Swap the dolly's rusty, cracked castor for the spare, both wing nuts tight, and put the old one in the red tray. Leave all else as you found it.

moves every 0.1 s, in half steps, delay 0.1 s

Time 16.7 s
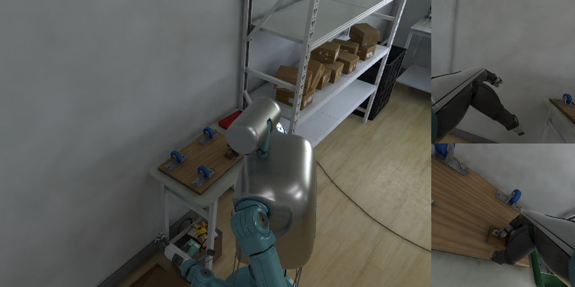C540 R520822618501600500450501586026t515517624i515573625m506544574e596786566 L459793455488547588591540491096t515512623i521394624m504394625e549781376

R481498467i500504501
R490500478i501503501
R496500493i501499500
R498502504
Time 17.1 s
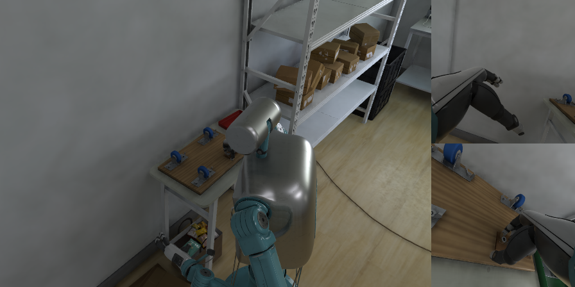C540 R516821614501600500450500587030t515517624i514580626m506544574e595788565 L459793455488547588591540491096t515512623i521394624m504394625e549781376

R499500507i501496500
Ri501496500
hold
hold
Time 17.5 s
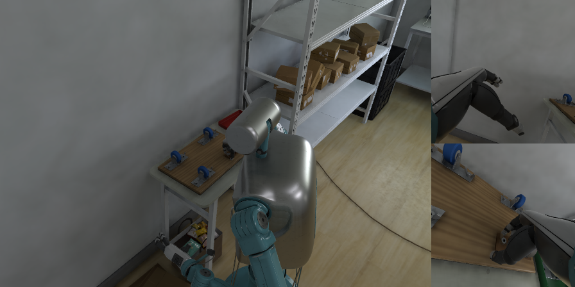C540 R516821615500600500450500586029t515517624i515578626m506544574e595787566 L459793455488547588591540491096t515512623i521394624m504394625e549781376

Ri501497499
R500502500t500502500i500498499
R500502509t500503500i500496500
R503502517t500507499i500492499m501500497
R506502519t500509499i501490499
